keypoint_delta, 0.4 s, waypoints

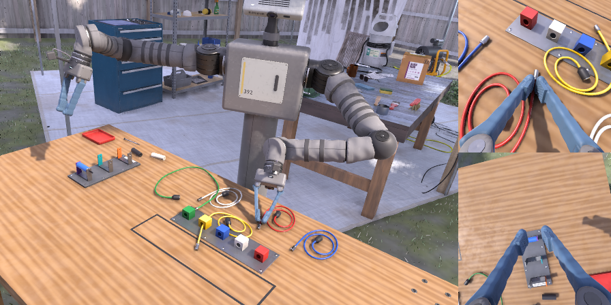R -515 448 1145, -27 91 -32, -76 0 64, 26. L 164 694 944, -20 69 -69, -96 0 27, 2. Camera 712, 4 44 90, 100 -9 0

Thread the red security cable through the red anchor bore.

R500500500 L500467499506501499497501502
